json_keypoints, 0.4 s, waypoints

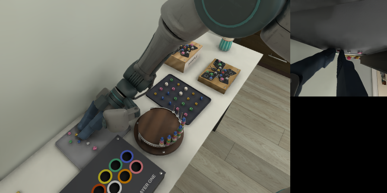R 698 -46 22, 45 74 -50, -79 60 16, 10. Base. Camera 410 145 565, 25 -58 -78, -92 -39 0
{"arm": {"points": [643.9, -134.6, 82.9, 710.0, -55.4, 19.9, 686.3, -37.4, 24.8]}, "base": [0.0, 0.0, 0.000]}

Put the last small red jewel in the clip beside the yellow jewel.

{"arm": {"points": [645.2, -134.9, 81.7, 712.0, -56.4, 18.2, 686.6, -37.1, 23.5]}, "base": [-0.1, -0.2, 0.000]}
